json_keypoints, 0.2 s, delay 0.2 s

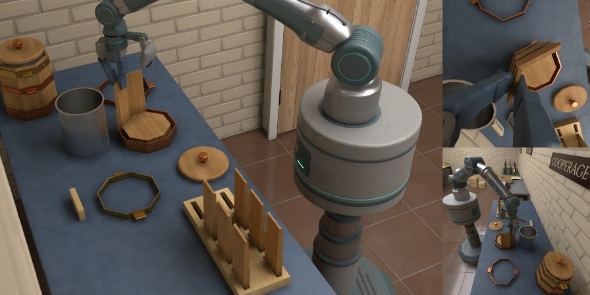R 662 -317 188, 0 2 -100, -90 43 1, 8. Base. Camera 607 1327 1247, -12 -77 -63, -99 16 -1
{"arm": {"points": [662.6, -319.8, 307.9, 675.2, -323.4, 187.7, 649.7, -311.3, 188.0]}, "base": [0.0, 0.0, 0.000]}

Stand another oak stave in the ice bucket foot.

{"arm": {"points": [662.1, -319.1, 300.9, 683.2, -326.9, 180.7, 640.6, -306.5, 181.1]}, "base": [0.0, -0.1, 0.000]}
